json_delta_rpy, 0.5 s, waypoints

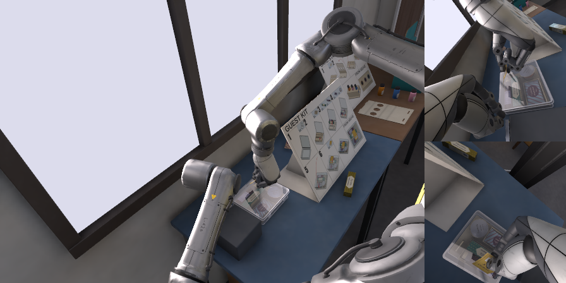R 560 14 116, 60 10 -79, -79 -1 -61, 0, tips 18 45 134, 18 57 135, 7 47 72, -11 45 64. L 575 138 109, 0 0 -100, -50 87 0, 0, tips 18 -45 134, 26 -55 135, 6 -53 134, -11 -45 66. Base. Camera 86 486 780, 67 -45 -59, -64 -75 -15

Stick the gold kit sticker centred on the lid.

{"right": {"position": {"x": -22.3, "y": -5.2, "z": -34.3}, "rotation": {"roll": -0.2, "pitch": -0.4, "yaw": -3.7}, "thumb": {"thumb_x": -1.0, "thumb_y": 6.0, "thumb_z": -2.0}, "index": {"index_x": 1.0, "index_y": -3.6, "index_z": -0.5}, "middle": {"middle_x": 0.0, "middle_y": -0.1, "middle_z": -0.2}, "ring": {"ring_x": 0.0, "ring_y": 0.1, "ring_z": 0.0}}, "left": {"position": {"x": 42.2, "y": -95.6, "z": -17.8}, "rotation": {"roll": -0.1, "pitch": -0.1, "yaw": -14.6}, "thumb": {"thumb_x": 0.0, "thumb_y": -2.6, "thumb_z": -0.3}, "index": {"index_x": -0.6, "index_y": 2.2, "index_z": -0.3}, "middle": {"middle_x": 0.0, "middle_y": 0.2, "middle_z": -0.1}, "ring": {"ring_x": 0.0, "ring_y": 0.0, "ring_z": 0.1}}}
